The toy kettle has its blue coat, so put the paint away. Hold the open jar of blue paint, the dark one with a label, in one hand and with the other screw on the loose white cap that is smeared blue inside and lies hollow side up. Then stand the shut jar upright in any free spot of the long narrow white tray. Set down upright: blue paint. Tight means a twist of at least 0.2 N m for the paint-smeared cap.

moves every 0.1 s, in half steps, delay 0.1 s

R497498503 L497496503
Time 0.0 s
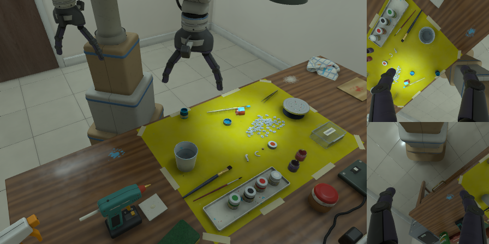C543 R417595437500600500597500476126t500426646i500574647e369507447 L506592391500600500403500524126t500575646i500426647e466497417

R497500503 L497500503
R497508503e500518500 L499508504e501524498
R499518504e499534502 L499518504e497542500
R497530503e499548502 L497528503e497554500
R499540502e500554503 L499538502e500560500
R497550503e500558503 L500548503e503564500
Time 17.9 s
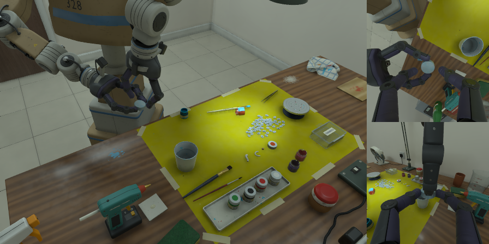C543 R468608387586521453452499412026t500479645i500522646e362582451 L471603386482598510586521453042t500530646i500472646e468510428

L496514505t500495500i500504500
Lt500495500i500504500
Lt500494500i500504501
Lt500495500i500504501
Lt500500499i500501500
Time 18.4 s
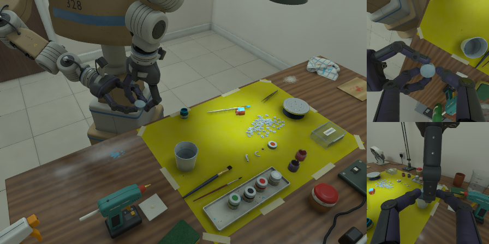C543 R468608387586521453452499412026t500479645i500522646e362582451 L470606386482598510586521453029t500523646i500477647e466513427

Lt500494498i500509497
Lt500488496i500517494
Rt500511496i500483494 Lt500484494i500523491
Rt500504499i500494499
Rt500499500i500501500 Lt500484494
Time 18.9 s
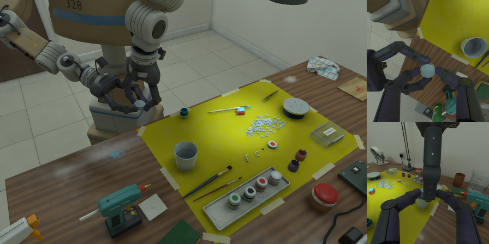C543 R468608387586521453452499412027t500479645i500522646e362582451 L470606386482598510586521453026t500521646i500479646e466513427

Rt500497500i500503500
Rt500495500i500504500 Li500523491
Rt500488500i500511500
Ri500509500
Rt500494500
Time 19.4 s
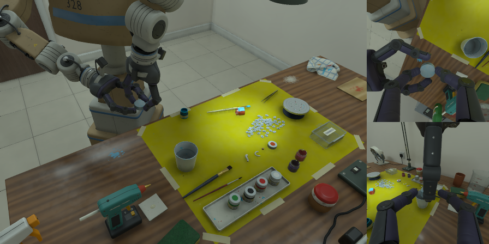C543 R468608387586521453452499412039t500472646i500528646e362582451 L470606386482598510586521453026t500521646i500479646e466513427

hold
hold
L502496501
L514498496
L531502487
L560508474
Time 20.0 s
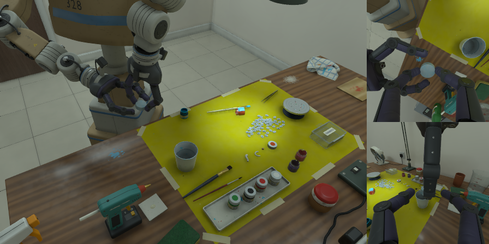C543 R468608387586521453452499412052t500466646i500534646e362582451 L472606385482598510586521453026t500521646i500479646e467513427

L581520470
L576546502
L558572539497500497500
L542582565492500488500
L539578570488500477500
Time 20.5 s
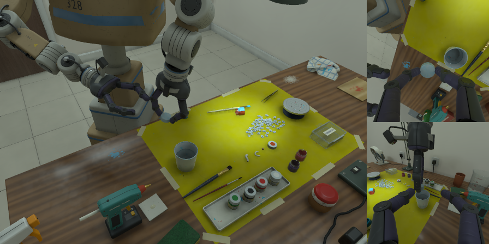C543 R469608387586521453452499412052t500466646i500534646e362582451 L490618386483598510586520453026t500521646i500479646e476520420

L541574567486500473500
L546574561487500474500
L541572551493500484500
L527566543
L518558535e517540483
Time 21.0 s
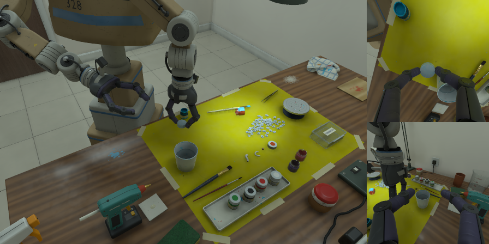C543 R468608387586521453452499412052t500466646i500534646e362582451 L500636399500600500588500452026t500521646i500479646e462532420

L514552527e511538486
Re500494497 L506550518e510542488
L502552510e509544489
L499548504
L500538503t500489497i500518494
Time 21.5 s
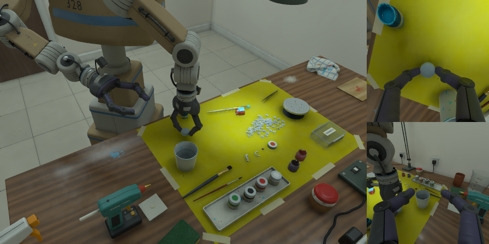C543 R468608387586521453452499412052t500466646i500534646e362581451 L503652405500600501588500452026t500521646i500479646e465543417

L497520503t500496499i500506498
L497504503t500501500i500499500
Lt500503500i500497500
Lt500505500i500495500
Lt500508500i500492500
